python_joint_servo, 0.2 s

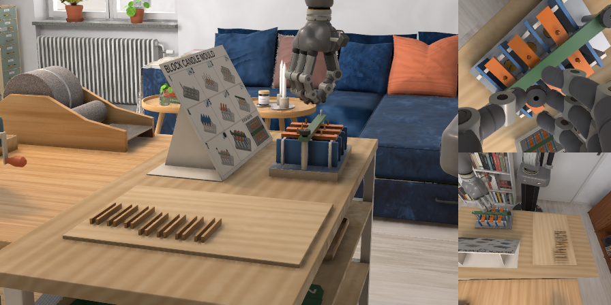R joints 9 22 -21 106 -6 64 -108, 524 -222 955, 2 2 -100, 56 83 3, 20, tips 0 -21 176, 30 16 176, 0 22 179, -30 14 176. Torso joints 697. Camera -26 1428 1264, 41 -87 -26, -90 -43 -1
arm.servo_j([0.161, 0.375, -0.363, 1.845, -0.105, 1.112, -1.889])
arm.gripper.move(0.020)
arm.move_thumb(0.000, -0.021, 0.176)
arm.move_index(0.030, 0.016, 0.176)
arm.move_middle(0.000, 0.022, 0.179)
arm.move_ring(-0.030, 0.014, 0.176)
torso.move(0.697)

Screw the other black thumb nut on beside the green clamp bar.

arm.servo_j([0.217, 0.395, -0.330, 1.806, -0.123, 1.138, -2.068])
arm.gripper.move(0.005)
arm.move_thumb(0.000, -0.016, 0.174)
arm.move_index(0.030, 0.017, 0.177)
arm.move_middle(0.000, 0.013, 0.176)
arm.move_ring(-0.030, 0.015, 0.177)
